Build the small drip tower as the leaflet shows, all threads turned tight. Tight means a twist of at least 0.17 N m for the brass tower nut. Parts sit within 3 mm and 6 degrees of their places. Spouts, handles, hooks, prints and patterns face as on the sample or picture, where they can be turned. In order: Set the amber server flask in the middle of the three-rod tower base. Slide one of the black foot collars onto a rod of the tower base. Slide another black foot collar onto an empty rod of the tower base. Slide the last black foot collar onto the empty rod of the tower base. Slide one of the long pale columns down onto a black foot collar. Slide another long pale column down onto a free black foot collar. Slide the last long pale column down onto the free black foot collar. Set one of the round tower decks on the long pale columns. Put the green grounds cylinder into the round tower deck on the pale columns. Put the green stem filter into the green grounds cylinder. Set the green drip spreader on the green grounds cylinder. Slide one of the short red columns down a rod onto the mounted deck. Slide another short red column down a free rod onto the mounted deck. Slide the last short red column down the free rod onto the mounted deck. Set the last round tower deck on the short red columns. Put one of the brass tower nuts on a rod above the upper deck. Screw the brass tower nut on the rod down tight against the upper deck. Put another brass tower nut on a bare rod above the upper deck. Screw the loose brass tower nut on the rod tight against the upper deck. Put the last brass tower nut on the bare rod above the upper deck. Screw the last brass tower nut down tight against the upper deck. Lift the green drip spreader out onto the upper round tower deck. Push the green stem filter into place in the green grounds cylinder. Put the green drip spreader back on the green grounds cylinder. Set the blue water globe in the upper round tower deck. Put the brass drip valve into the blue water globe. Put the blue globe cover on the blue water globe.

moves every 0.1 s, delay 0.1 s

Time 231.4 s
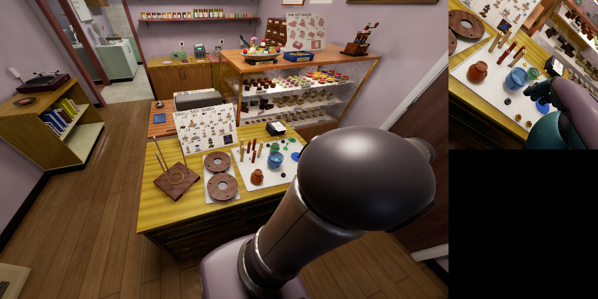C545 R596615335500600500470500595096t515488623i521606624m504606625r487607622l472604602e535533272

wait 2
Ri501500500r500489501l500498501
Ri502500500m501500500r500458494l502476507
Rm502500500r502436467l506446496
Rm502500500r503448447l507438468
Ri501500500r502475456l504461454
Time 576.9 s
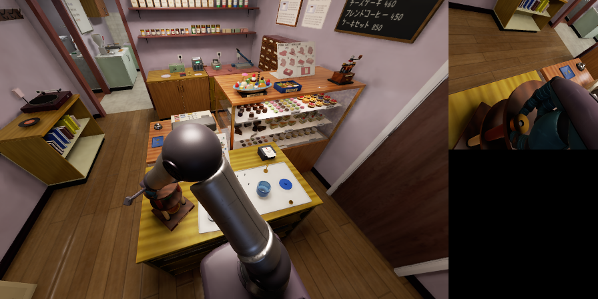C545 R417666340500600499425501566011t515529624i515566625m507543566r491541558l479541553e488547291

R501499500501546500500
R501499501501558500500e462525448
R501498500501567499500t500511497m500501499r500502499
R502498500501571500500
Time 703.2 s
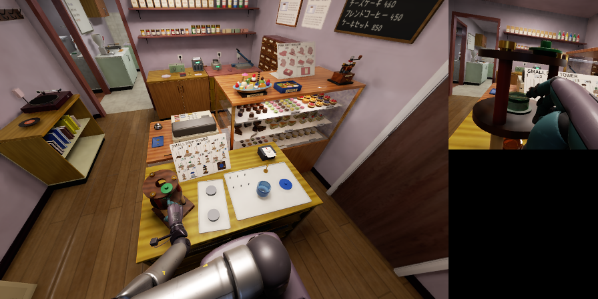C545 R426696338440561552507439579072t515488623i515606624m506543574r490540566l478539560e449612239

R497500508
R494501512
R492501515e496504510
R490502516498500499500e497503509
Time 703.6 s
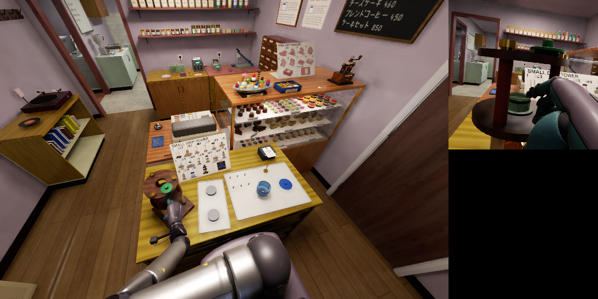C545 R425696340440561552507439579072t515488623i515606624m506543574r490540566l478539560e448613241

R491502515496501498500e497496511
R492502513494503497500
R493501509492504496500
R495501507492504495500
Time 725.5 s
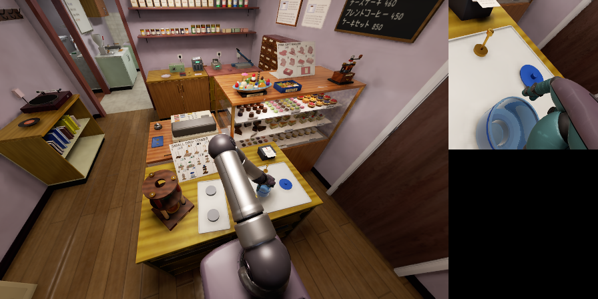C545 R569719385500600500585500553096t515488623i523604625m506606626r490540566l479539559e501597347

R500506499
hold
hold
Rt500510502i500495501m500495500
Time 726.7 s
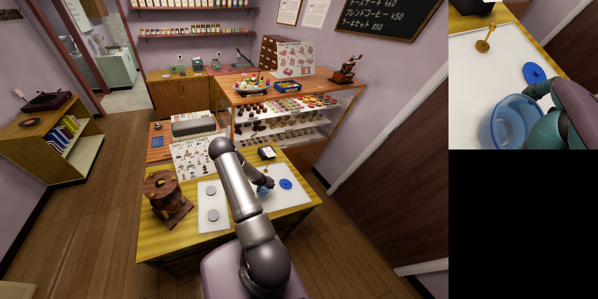C545 R569722385500600500585500553092t515492624i523603625m506597625r490540566l479539559e501598347

Rt500515503i500494502m500495500r500500498l500500498
Rt500527504i500490503m500491500r500500497
Rt501529503i500489503m500488500l501500497
Rt501526502i500489502m500487499r500500497
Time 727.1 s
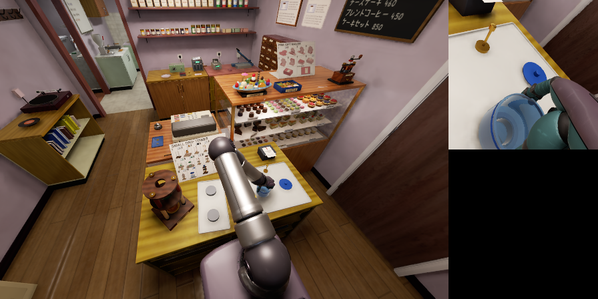C545 R569722385500600500585500553088t514495625i523601626m506597625r490540564l479539558e501598347

R500495499m500486499r500500497l501501497
R499488499500499500500i499489502m500485499
R495476499r500500497l500500498
R489467498m500484499l500500498
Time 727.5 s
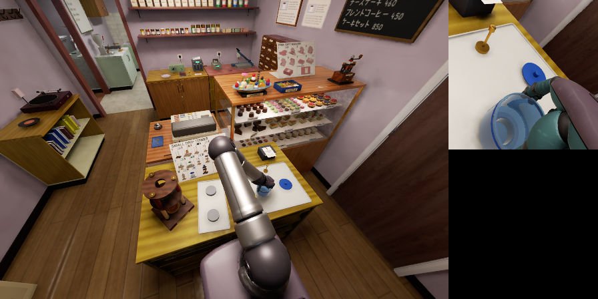C545 R569719384500600500584500553084t515499626i523599626m507597625r490540561l479540554e501595346

R479457497499498500500r500501497l500500498
R469453496499497499500
R459451495499496499500
R452452494499497499500t500522502r500501498l500501499
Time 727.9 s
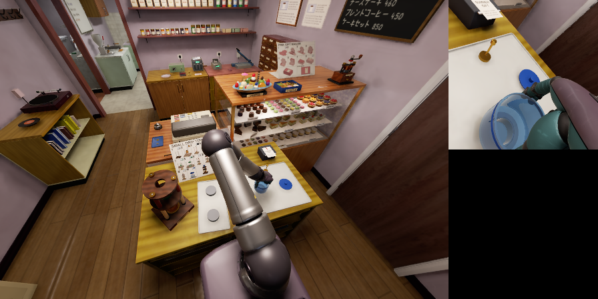C545 R561706384501600499583500555084t515498626i523599626m507597625r490541558l479540553e496585341

R448453493499497500500
R446455493498496500500e470466451
R445457493499496500500r499501499l500501499e474468450
R444459492499496499500e477471449
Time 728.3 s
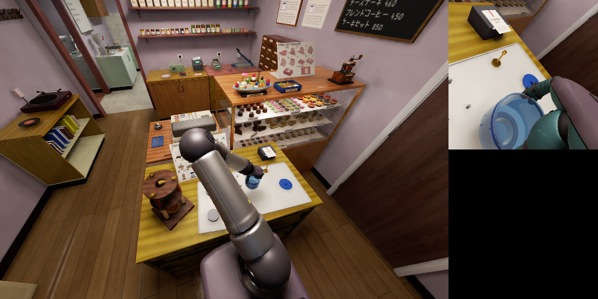C545 R542689382501600498580500559085t515498626i523599626m507597625r490542556l478541551e482570321

R444459492499496499500e480474448
R444460492499496499500
R443460492499496500500
R443461491499496500500
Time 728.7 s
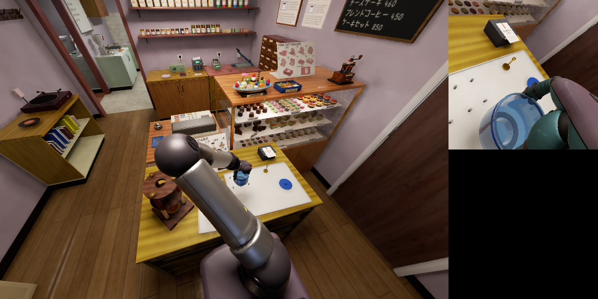C545 R525677380503600497578500563085t515498626i523599626m507597625r490543556l478542551e477563308

R443461491500495500500
R443462491500495500500
R442462490500495501500
R442463490499496501500
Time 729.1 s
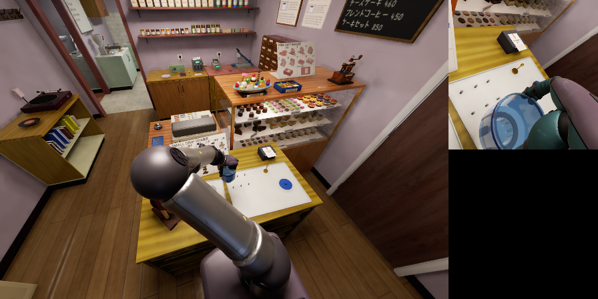C545 R505664377503600497575499567085t515498626i523599626m507597625r490543556l478542551e474557291

R442463489500496501500
R441465489500496500500
R441465488500496500500
R440467488500496500500
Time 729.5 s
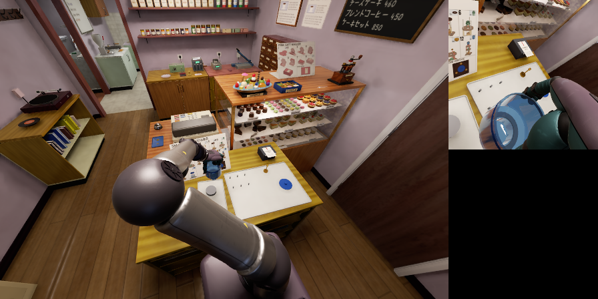C545 R482650373503600498571500570085t515498626i523599626m507597625r490543556l478542551e475553277

R440468487500496501500
R439470487
R438472486500497501500
R438474485500497501500
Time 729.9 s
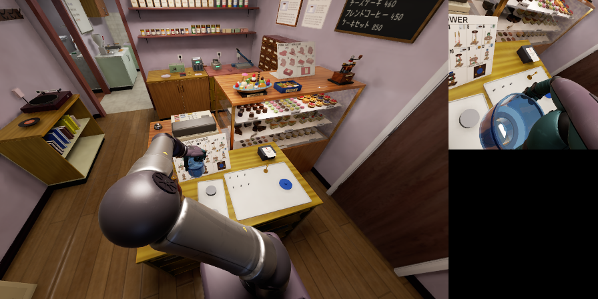C545 R464641370503600498569500573085t515498626i523599626m507597625r490543556l478542551e475553273

R437478484501497501500
R437482484501497501500
R436489483
R438495483501498502500
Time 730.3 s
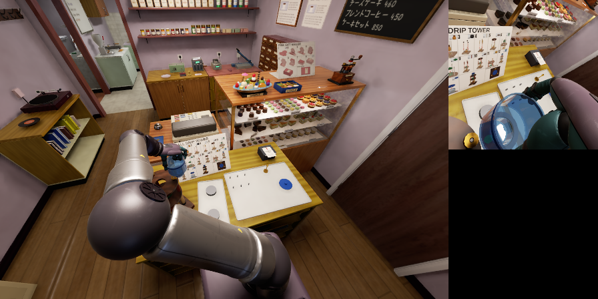C545 R442634365502600499566499575085t515498626i523599626m507597625r490543556l478542551e471556270

R445505484
R455512487
R468519490
R480521494500499501500
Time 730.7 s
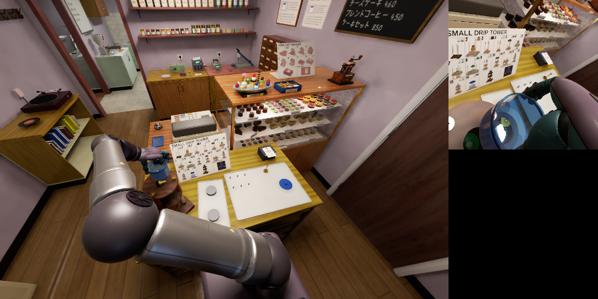C545 R423636360501600500565500576085t515498626i523599626m507597625r490543556l478542551e464564271

R490519496
R496514497
R500508498
hold
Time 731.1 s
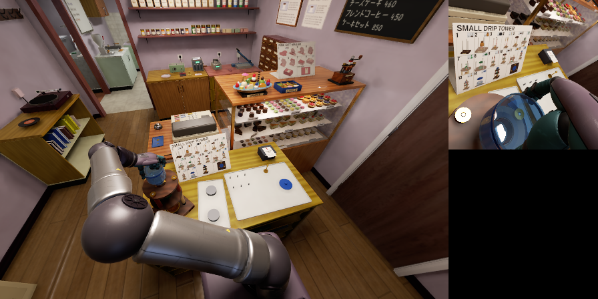C545 R419643359500600500565500576085t515498626i523599626m507597625r490543556l478542551e461568272

hold
Rt499522502i500491502m499484500
hold
hold
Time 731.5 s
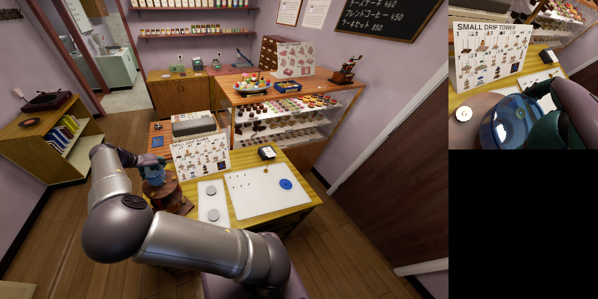C545 R419644359500600500564500576085t514498626i523599626m506597626r490543556l478542551e460569272

hold
R502498500
R503498500
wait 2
R502498499
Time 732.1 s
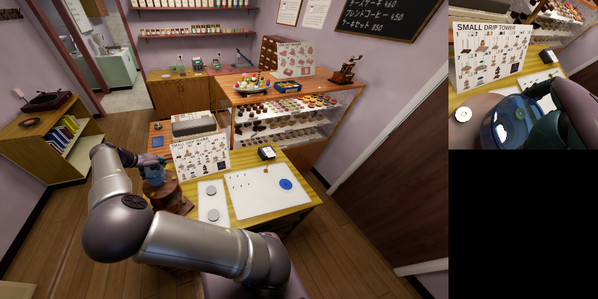C545 R419643359500600500565500576085t514498626i523599626m506597626r490543556l478542551e461568272

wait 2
R501500499501500500500
R501502499501500501500
R501505499502500501500
R502507500
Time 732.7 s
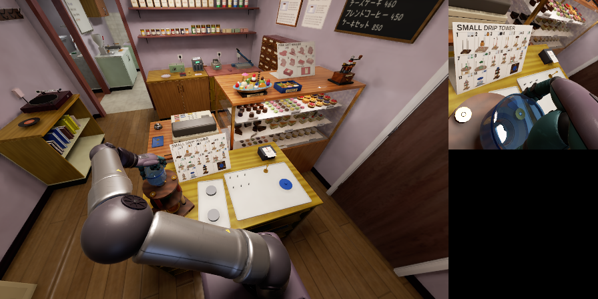C545 R419644359500600500564500576085t514498626i523599626m506597626r490543556l478542551e460569271

R502511500502500501500
R502514500t501522502m500484499
R502516499
R502514499
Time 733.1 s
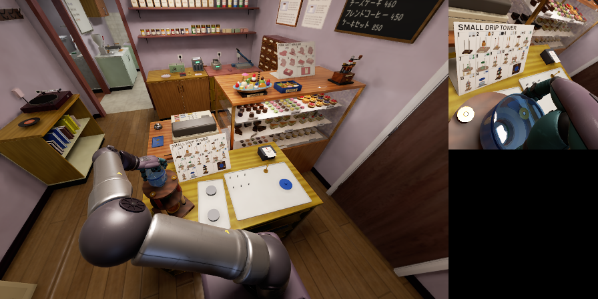C545 R419648359499600502564499576085t514498626i523599626m506597626r490543556l478542551e460570271

R502511499
R502508500t500516502i500493502m500488500
Rt500505501i500498501m500496500
Rt500499500i500501500m500501500
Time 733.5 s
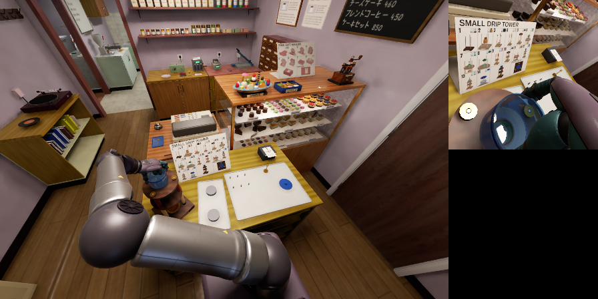C545 R419652359499600502564499576085t514498626i524599626m506597626r490543556l478542551e458571271

Rt500497499i500502499m500503500
Rt500498499m500505500
R501500499t500499500
hold
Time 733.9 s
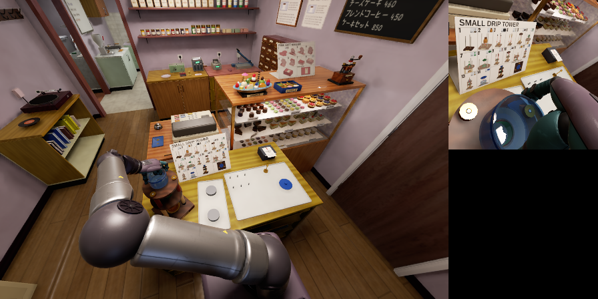C545 R419653359499600503564499576092t514493624i524601626m506600626r490543556l478542551e458572271

hold
Ri500503499
Rt501502501
Ri500504499
R502500499t501503501
Ri500503499
Ri500501500
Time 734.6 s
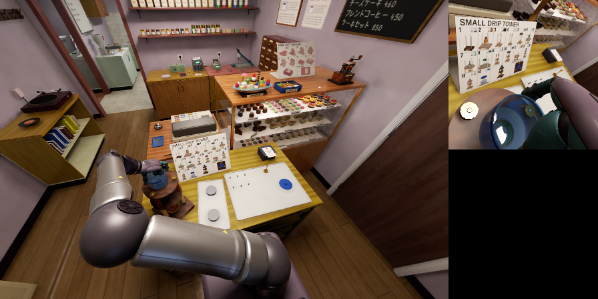C545 R419653359499600502564499577095t515493625i524604625m506602626r490543556l478542551e458572271

Ri500499500
hold
hold
hold
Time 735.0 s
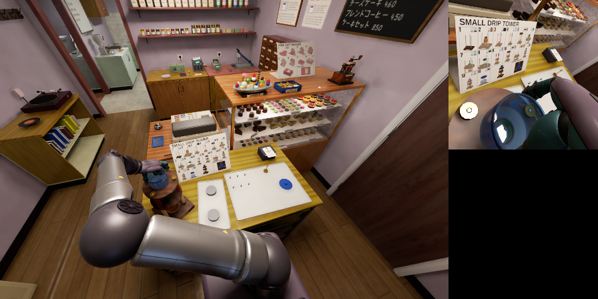C545 R419653359499600502564499576093t515494625i524603625m506602626r490543556l478542551e458572271

Rt500499500
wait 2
Rt500498500m500503500r500499502l500499501
Rt500497499i500502500m500504500r501497503l501497503
Rt500496499r500498506l501498505
Rt500496499i500502499m500502499r500499504
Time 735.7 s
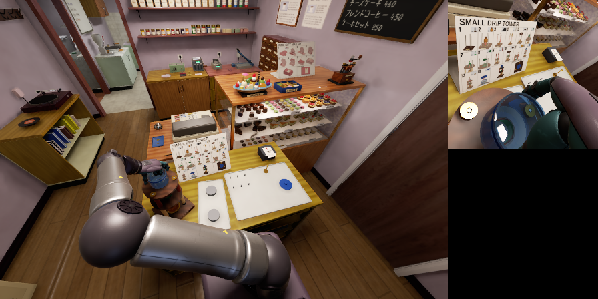C545 R419653359499600502564499576096t515491624i524604625m506605626r490541558l478540553e458572271

Rr500500503l500500502
Rr500500502l500501503
Ri500501500r500500502
Rr500500502
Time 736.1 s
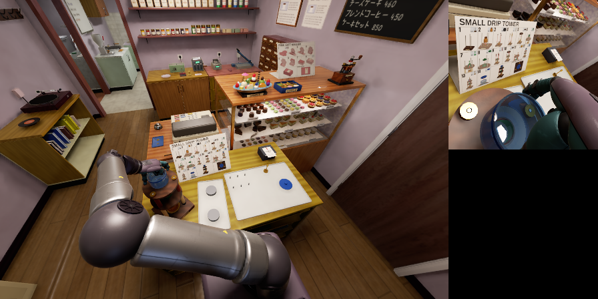C545 R419653359499600502564499576096t515488623i524605624m506606625r490540563l478540557e458572271

Rr500500502l500500502
Rr500500502
Rr500500502
Rl501499501
Rl501499500
hold
R502496499
R502492499
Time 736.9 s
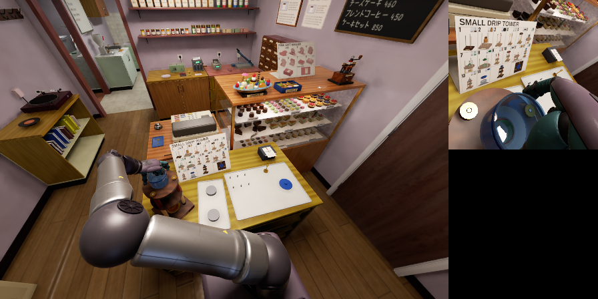C545 R419653359499600502564499576096t515488623i524606624m506606625r490540566l479539560e458572271

R502487499
R502483499
R502482499
R502483499
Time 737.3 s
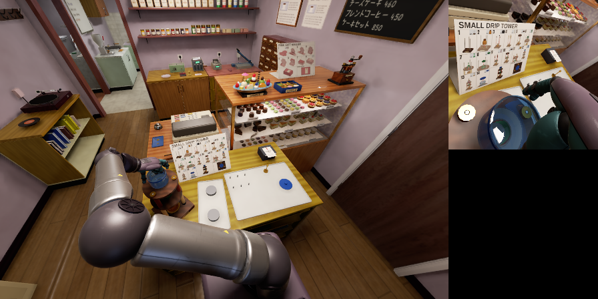C545 R419649359499600502564499576096t515488623i524606624m506606625r490540566l479539559e459570270

R502487499
hold
hold
hold
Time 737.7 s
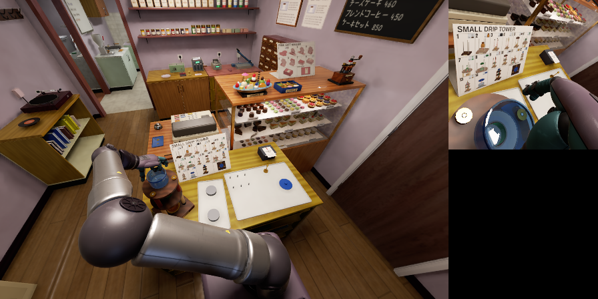C545 R419645359499600502564499576096t515488623i524606624m506606625r490540566l479539559e460568270

hold
Rm500499500
Ri498500500m499485500
Ri494500500m499453485
Ri493500500m499445465
Ri494500500m501457453
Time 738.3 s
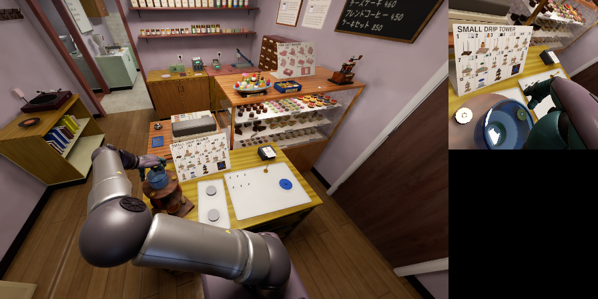C545 R419645359499600502564499576087t515488623i520606624m505574619r490540566l479539559e460568270

Rm501481463
Rm501494482
Rm500499494
hold
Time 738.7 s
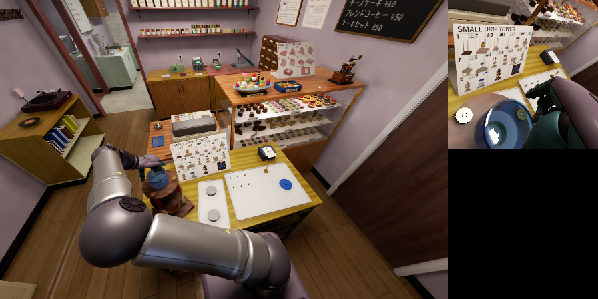C545 R419645359499600502564499576071t515488623i516604624m506544575r490540566l479539559e460568270

R503497500t500511501i499488501m500500499
R506493501500499500500
R513489504t500514501i500487501
R523486508500498500500t500512500i500490500
R534486513500497500500t500512500i500489500
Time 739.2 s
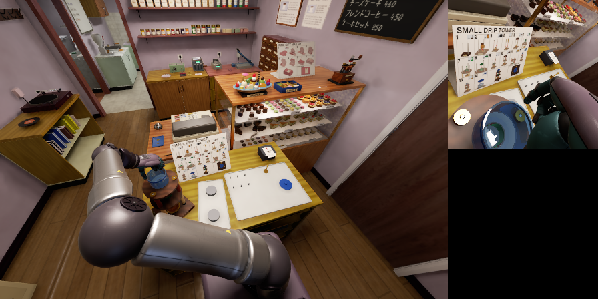C545 R422643360499600502564499577051t515501624i515591626m506544574r490540566l479539559e462566270

R545488518500496500500t500512500i500490500
R554494521500496500500t500512500i500490500
R559501524500496499500t500510500i500488500
R561507525500496499500t500509500i500488500
